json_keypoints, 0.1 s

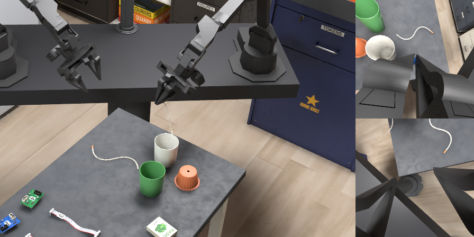R 306 -152 159, 23 45 -86, 78 -62 -11, 66. L 411 51 163, 29 -56 -78, -87 -49 3, 3. Camera 1806 -175 1309, -74 15 -65, 14 99 8
{"right": {"points": [278.4, -205.1, 263.2, 272.7, -124.9, 164.2, 339.6, -178.1, 154.6]}, "left": {"points": [376.4, 117.5, 256.8, 401.1, 44.9, 163.8, 421.0, 56.2, 163.1]}}

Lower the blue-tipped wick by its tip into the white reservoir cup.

{"right": {"points": [278.3, -205.1, 263.0, 272.6, -124.8, 164.2, 339.3, -178.1, 154.4]}, "left": {"points": [382.7, 136.6, 294.8, 409.7, 65.2, 201.7, 426.9, 75.3, 201.0]}}
